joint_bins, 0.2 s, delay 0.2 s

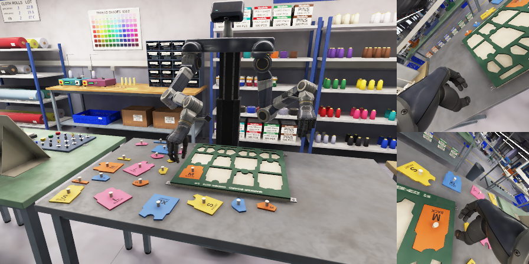R joints 8 56 -59 55 12 -73 63, 664 -96 77, 1 -1 -100, 93 -37 1, 29, tips 15 24 125, 24 69 125, 7 69 125, -10 40 66, -22 38 59. L joints 90 12 -37 115 36 -97 -39, 342 420 118, 0 0 -100, -100 0 0, 21, tips 15 -28 125, 23 -65 125, 6 -65 125, -10 -41 66, -21 -39 60. Torso joints 666. Base. Camera 1535 224 513, -91 -25 -33, -26 97 -1

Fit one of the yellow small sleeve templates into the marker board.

144 122 128 130 136 143 103 52 128 128 128 128 128 128 128 127 128 128 128 128 128 128 128 128 128 128 128 128 128 128 56 128 128 128 128 128 128 128 128 128 128 128 128 128 128 128 128 128 128 128
